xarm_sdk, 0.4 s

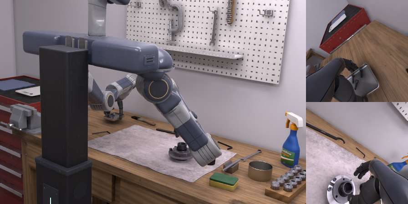R 439 -113 120, 0 0 -100, 98 -19 0, 48, tips 15 15 125, 24 79 126, 6 78 125, -10 40 66, -22 39 59. L 613 438 39, 0 0 -100, 7 -100 0, 71, tips 15 -5 125, 24 -91 126, 6 -90 125, -10 -42 56, -22 -42 51. Base. Camera -932 -956 677, 78 57 -26, 60 -80 4
right.set_servo_cartesian([439.5, -112.8, 119.9, 180.0, 0.2, 79.0])
right.set_gripper_position(428)
right.move_thumb(15.2, 15.0, 124.6)
right.move_index(24.1, 78.7, 125.8)
right.move_middle(6.4, 78.0, 125.5)
right.move_ring(-9.6, 40.3, 65.9)
right.move_little(-21.6, 39.5, 59.1)
left.set_servo_cartesian([613.4, 438.3, 39.3, 179.8, 0.0, 3.8])
left.set_gripper_position(626)
left.move_thumb(15.2, -4.9, 124.6)
left.move_index(23.5, -91.0, 126.0)
left.move_middle(6.3, -90.1, 125.2)
left.move_ring(-10.2, -42.4, 56.0)
left.move_little(-21.9, -41.9, 51.1)
base.move(0.0, 0.0, 0.0)

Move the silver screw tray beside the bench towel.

right.set_servo_cartesian([439.5, -112.9, 119.9, 180.0, 0.1, 79.0])
right.set_gripper_position(431)
right.move_thumb(15.2, 15.1, 124.6)
right.move_middle(6.3, 78.1, 125.4)
right.move_ring(-9.6, 40.3, 65.4)
right.move_little(-21.4, 39.5, 59.2)
left.set_servo_cartesian([613.4, 394.2, 44.1, 179.8, 0.2, 3.8])
left.set_gripper_position(495)
left.move_thumb(14.6, -17.0, 124.7)
left.move_index(23.4, -88.4, 126.1)
left.move_middle(6.2, -79.8, 124.3)
left.move_ring(-10.7, -42.1, 56.4)
left.move_little(-21.1, -41.1, 51.7)
